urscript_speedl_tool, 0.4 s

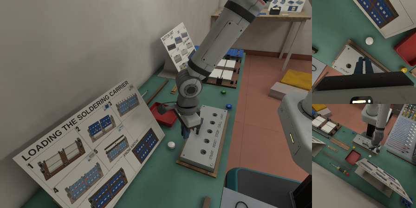R 79 485 434, 0 100 1, -32 -1 95, 7. Base. Camera 1370, -4 61 79, 100 6 0

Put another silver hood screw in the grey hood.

speedl(in_tool([0.004, -0.009, 0.000, 0.00, 0.00, -0.04]), a=5)
rq_move(254)
set_base([0.000, 0.000, 0.000])
